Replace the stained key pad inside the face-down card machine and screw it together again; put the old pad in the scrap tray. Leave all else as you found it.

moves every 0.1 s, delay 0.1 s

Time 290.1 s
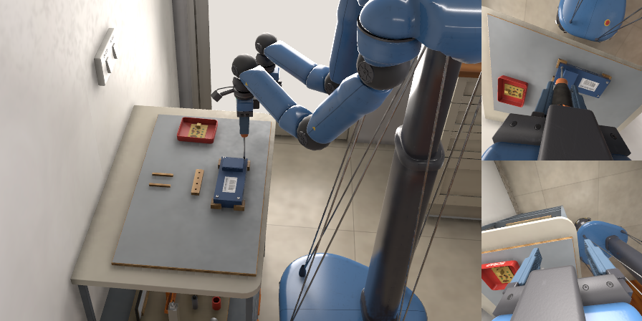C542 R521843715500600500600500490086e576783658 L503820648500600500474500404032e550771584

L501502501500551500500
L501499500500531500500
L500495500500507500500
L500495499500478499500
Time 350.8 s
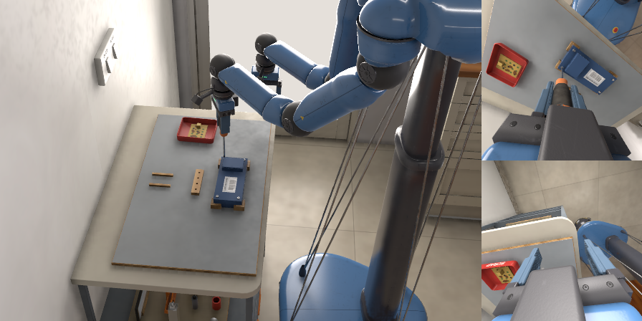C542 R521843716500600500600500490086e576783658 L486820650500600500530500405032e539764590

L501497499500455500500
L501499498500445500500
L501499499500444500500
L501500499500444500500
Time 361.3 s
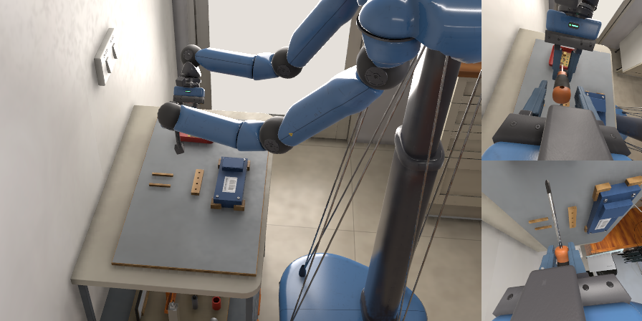C542 R457826655493575434600500490026e536772669 L455807640507571571600501490056e525764568

R496499506504500500500 L498470480
R491498513509500499500 L499479489
R483497523516500498500 L500489496
R477495531522500498500
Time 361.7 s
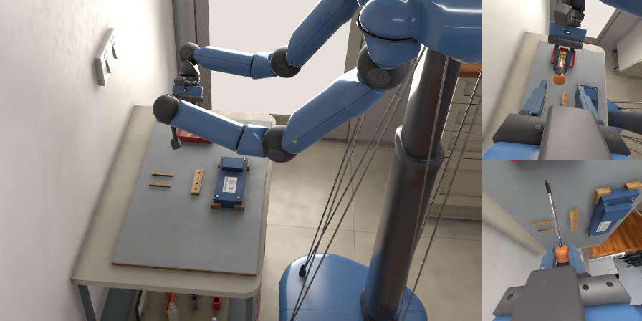C542 R454826659494582442600500490026e532769669 L454798634507571571600501490056e525765566

R475494534524500498500
R475493535525501498500
R475492535525501498500
R476491534524500498500
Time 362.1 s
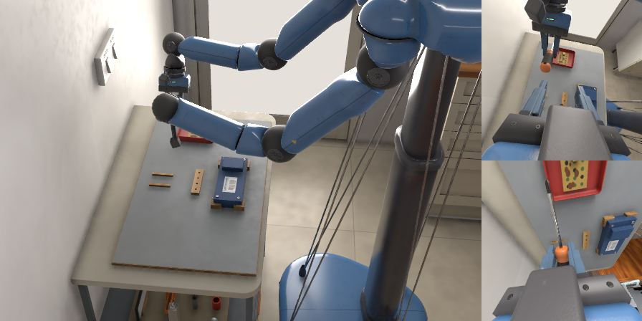C542 R443823674497597475599500490026e520761669 L454798634507571571599500490056e525765566

R482493526519500498500
R488495517513500499500
R495497509
hold
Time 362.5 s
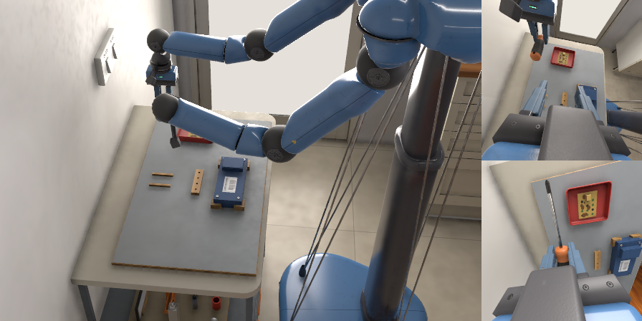C542 R436821685500600500599500490026e514755669 L454798634507570571599500490056e525765566

hold
hold
hold
R500500499 L500500499
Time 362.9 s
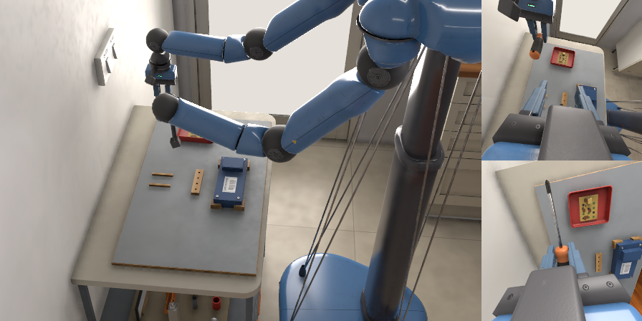C542 R436821685500600500599500490026e514755669 L454798634507570571599500490056e525765566

R500504499e500504499 L500503499e499503500
R500509500e500510499 L500510500e499510500
R500516500e500517500 L500516500e499517500
R500521500e500520500 L501522500e500520500
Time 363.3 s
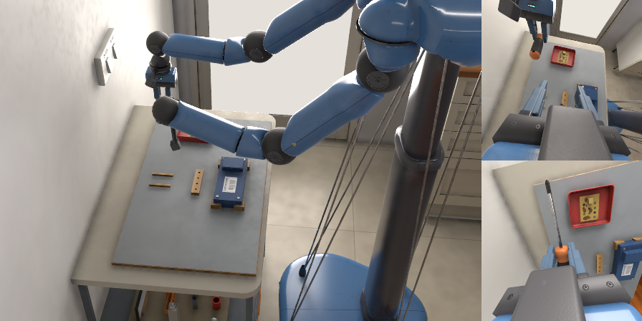C542 R436827685500600500599500490026e514759669 L454803634507570571599500490056e525769566

R500525500e500520500 L500525500e500520500
R500524500e500520500 L500524500e500520500
R500520500e500520500 L500520500e500520500
R500518500e500520499 L501519500e500520500
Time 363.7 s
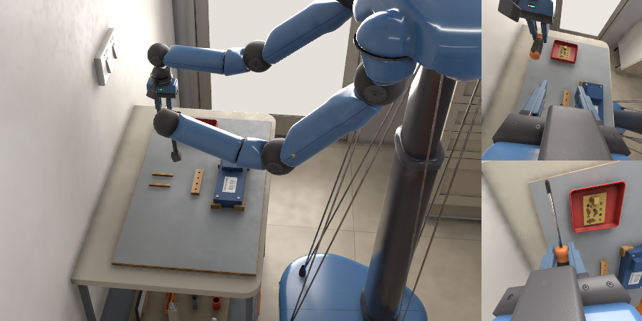C542 R436836685500600500599500490026e513768669 L454813634507570571599500490056e525778566

R500518500e500520499 L501518500e500520500
R501519500e500521499 L501519500e500520500
R501519500e501521499 L500519500e499520500
R500519500e500520499 L500520500e499520500
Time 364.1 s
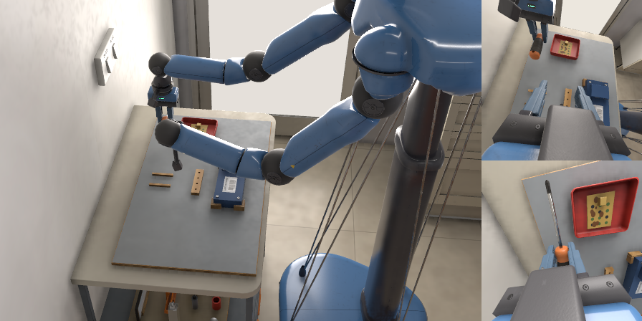C542 R436846685500600500599500490026e514777669 L454823634507570571599500490056e525787566

R500518500e500520500 L500519500e499520500
R500517500e500521499 L501517500e500520500
R500514500e501521499 L501513499e499520500
R500508500e501514499 L501508499e499513500
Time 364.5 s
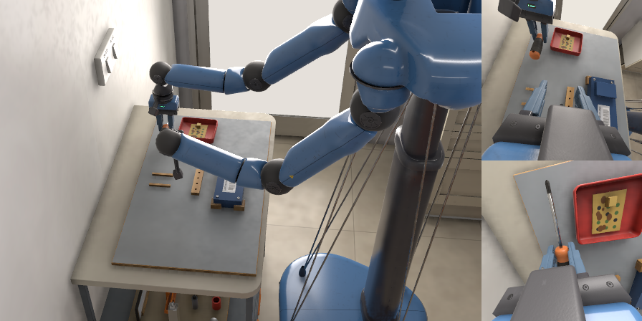C542 R436853685500600500599500490026e514786669 L454830634507571571599500490056e525796566

L500502500
hold
hold
hold
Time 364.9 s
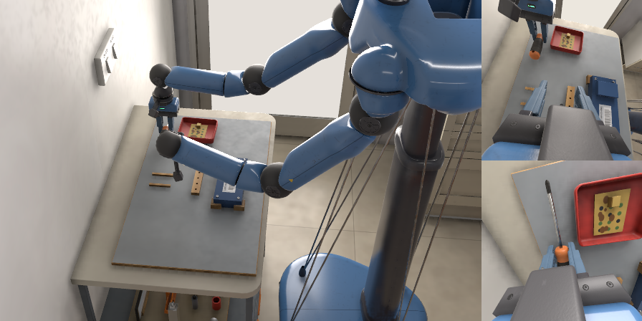C542 R436853685500600500599500490026e513787669 L454830634507570571599500490056e525797566

hold
R501506499
R501511499
R501514500
R501514500
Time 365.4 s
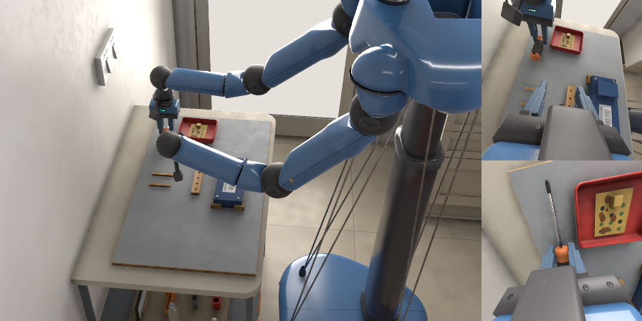C542 R436857685500600500599500490026e513787669 L454830634507570571599500490056e525797566

R501512500
R500508500
hold
hold
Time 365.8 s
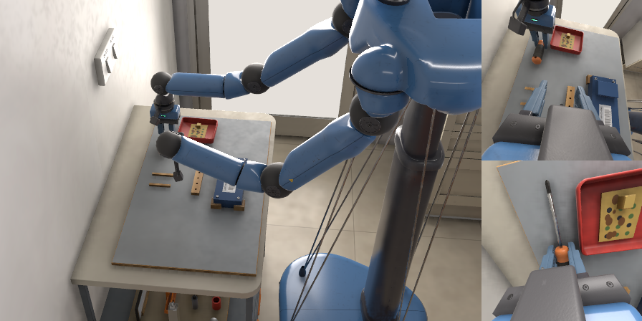C542 R436861685500600500599500490026e512786669 L454830634507570571599500490056e525797566

R500501500500500500510
hold
hold
hold
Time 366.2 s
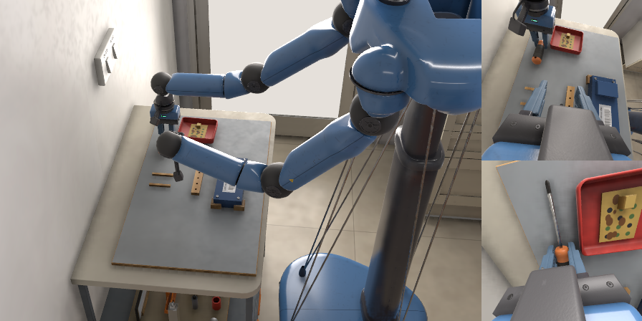C542 R436861685500600500599500490032e512786669 L454830634507570571599500490056e525797566

hold
hold
R501497500
R501490500
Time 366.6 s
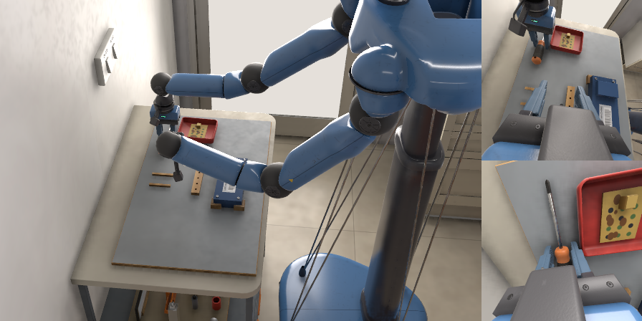C542 R436861685500600500599500490036e512786669 L454830634507570571599500490056e525797566

R500483500
R502474499
R505468499
R513465497
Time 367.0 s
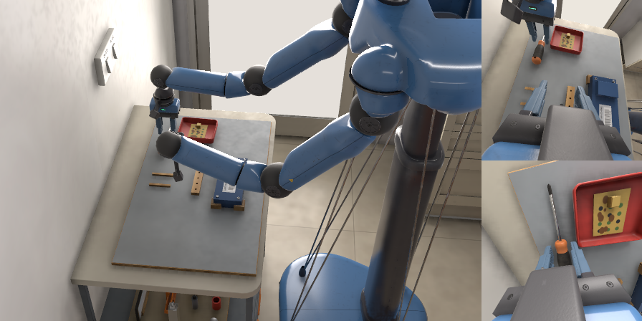C542 R437849684500600500599500490036e515789668 L454830634507570571599500490056e525797566

R522464495
R529464494
R532467494500500500500
R526475495501500503500
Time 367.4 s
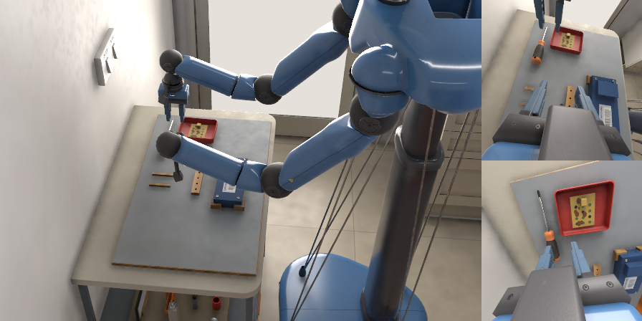C542 R448835682499600500599501490036e524797666 L454830634507570571599500490056e525797566

R517483497501500505500
R508492498501500504500
hold
hold
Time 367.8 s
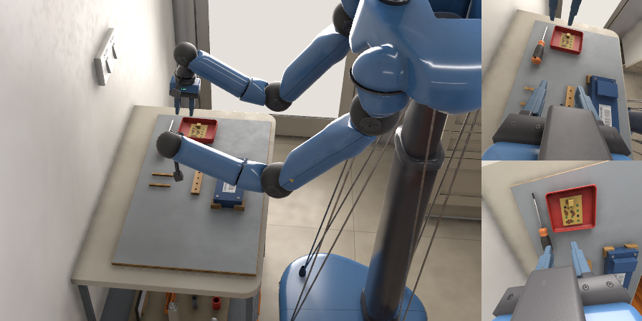C542 R453830681493600502599507490036e530801665 L454830634507570571599500490056e525797566

R500500500
hold
hold
hold
hold
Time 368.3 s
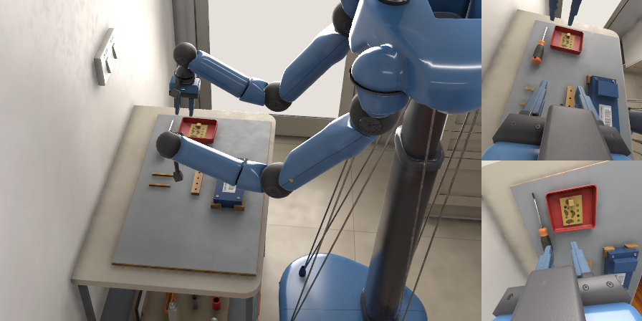C542 R453830681493600502599507490036e529801665 L454830634507570571599500490056e525797566

hold
hold
hold
hold
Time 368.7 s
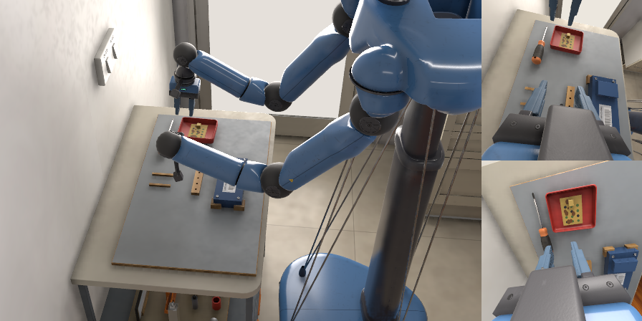C542 R453830681493600502599507490036e529801665 L454830634507570571599500490056e525797566

hold
hold
hold
hold
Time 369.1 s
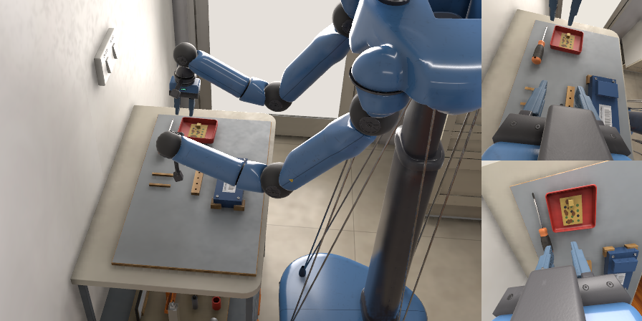C542 R453830681493600502599507490036e529801665 L454830634507570571599500490056e525797566

done
